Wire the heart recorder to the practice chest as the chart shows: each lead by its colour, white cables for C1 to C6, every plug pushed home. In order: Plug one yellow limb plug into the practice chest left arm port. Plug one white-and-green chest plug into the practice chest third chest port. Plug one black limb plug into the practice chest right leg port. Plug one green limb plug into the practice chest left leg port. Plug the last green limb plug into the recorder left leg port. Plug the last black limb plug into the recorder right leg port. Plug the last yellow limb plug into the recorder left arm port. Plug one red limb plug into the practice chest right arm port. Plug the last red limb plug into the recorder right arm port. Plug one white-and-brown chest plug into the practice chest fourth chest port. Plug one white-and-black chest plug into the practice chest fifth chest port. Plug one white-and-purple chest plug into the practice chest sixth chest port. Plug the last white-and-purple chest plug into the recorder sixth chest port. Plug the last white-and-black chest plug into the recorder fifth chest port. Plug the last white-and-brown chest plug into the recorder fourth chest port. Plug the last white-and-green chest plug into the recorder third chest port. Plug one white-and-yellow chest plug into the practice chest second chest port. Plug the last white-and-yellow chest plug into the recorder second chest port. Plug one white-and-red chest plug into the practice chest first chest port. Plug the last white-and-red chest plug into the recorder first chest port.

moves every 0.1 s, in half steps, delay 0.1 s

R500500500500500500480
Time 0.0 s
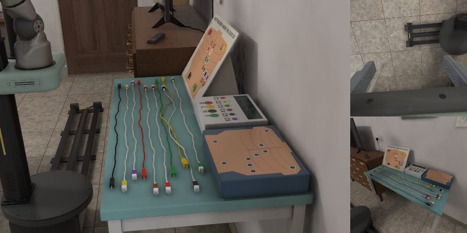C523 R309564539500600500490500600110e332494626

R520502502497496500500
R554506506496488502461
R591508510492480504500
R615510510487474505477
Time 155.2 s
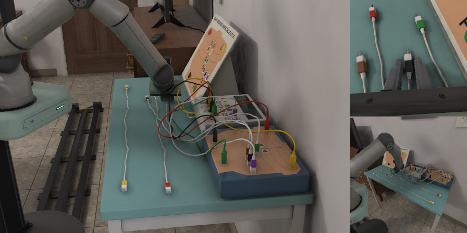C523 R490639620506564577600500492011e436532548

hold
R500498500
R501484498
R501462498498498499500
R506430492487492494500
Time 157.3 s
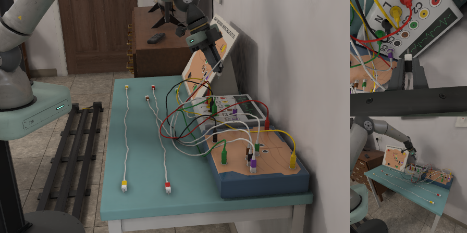C523 R535595555546586477558490581011e425512573

R526566462476486488500
R513578482486492492500
R503576495493496495500
R501564498497498498500
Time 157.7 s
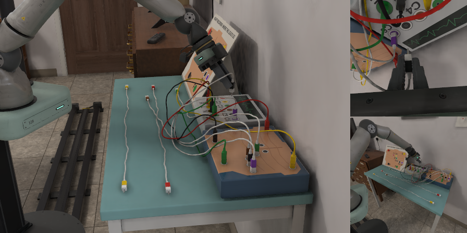C523 R540610547555578469550499587011e431518578

R500544500498498499500
R500524500
hold
hold
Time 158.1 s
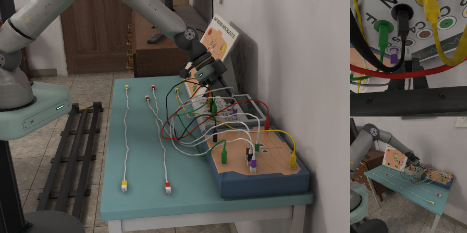C523 R540616547556577469549500587011e433521580

hold
R500502500
R502506501
R502510501
R500510500
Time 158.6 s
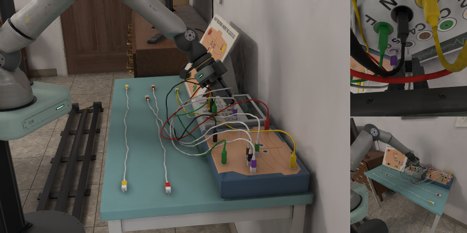C523 R540617547556577469549500587011e434522580

R500510500
R500510500
R500510500
R500512500
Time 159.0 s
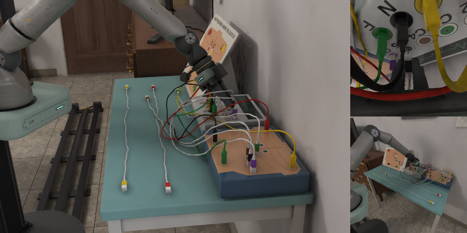C523 R540620547556577469549500587011e435523580

R500514500
R500516500500500500500
R500518500
R500520500
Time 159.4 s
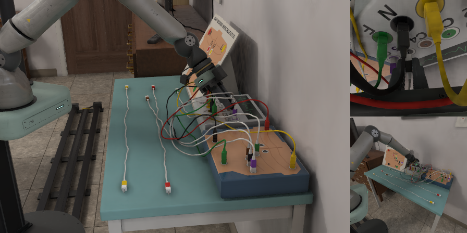C523 R540621547556576469549500587011e435524582

R500522500
R500526500
R500528500
R500526500
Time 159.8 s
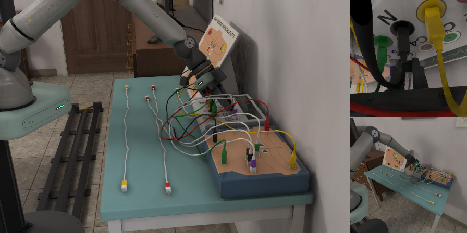C523 R540622547557576468549499587011e436525583

R500532500
R503502500500500500500
R501502498500500503500
hold
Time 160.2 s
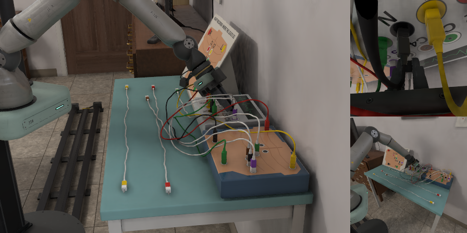C523 R540622547557576468549500587011e436524583

hold
hold
hold
R500502500502500501510
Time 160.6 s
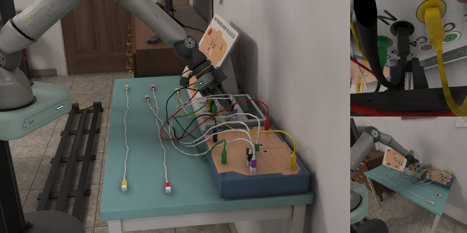C523 R540622547557576469549500587011e436524583

R500502500500500503504
hold
hold
R500500500
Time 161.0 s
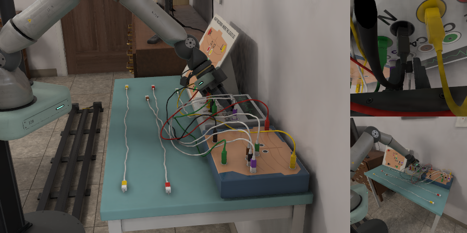C523 R540623547556577469549500587015e436524582

R492486504
R484468508
R475442514505504503500
R470424518513508509500
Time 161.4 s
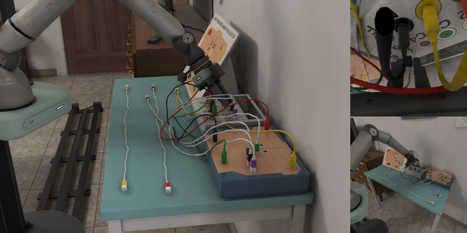C523 R536613550553579470551499586015e431519581

R463410525523512516500
R456410535533516523504
R437438558543520530500
R416474581547522533500
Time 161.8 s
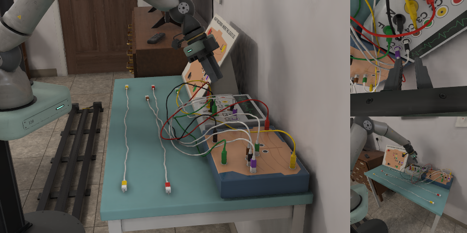C523 R526598557538591483561489578019e421509571

R407498594549524535500
R404510594551526536500
R406516595551526536500
R405516597551524536500
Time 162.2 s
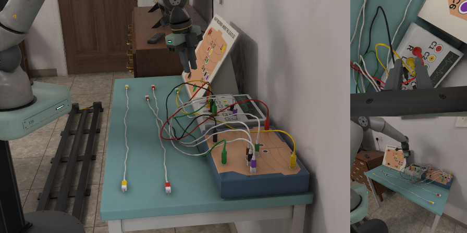C523 R505599578513598514579481559019e415505568

R403516596552524537500
R404516594552526537500
R407518594551524536500
R411526592547522533500
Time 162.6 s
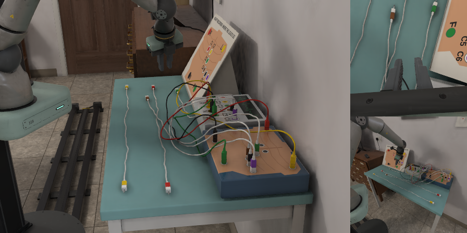C523 R484603598493587549592486537019e412503564

R429550573541520529500
R449576555534518524500
R473592535528514520500
R490594518520510514500
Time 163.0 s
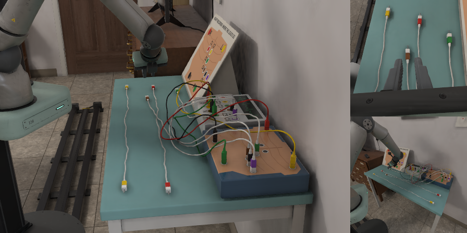C523 R472620611486568572598498521019e420511557

R498580510511506508500
R497560508508504506500
R500534503
R501512498
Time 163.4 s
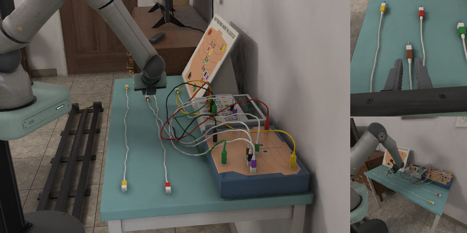C523 R472632612486563576598500518019e429521552

hold
hold
R497504518
R495510535
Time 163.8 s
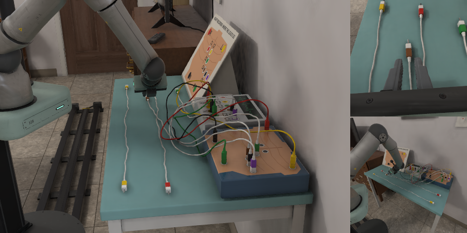C523 R472632615486564576598500518019e430521553

R493516541
R494518540
R495520528
R497522515
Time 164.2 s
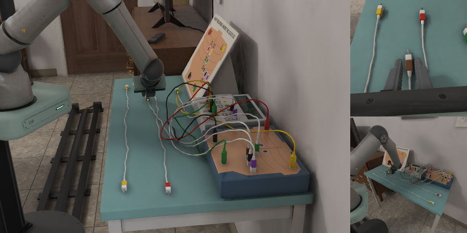C523 R471636622486564576598500518019e433524555

R498520506
R500516503
R500508500
hold
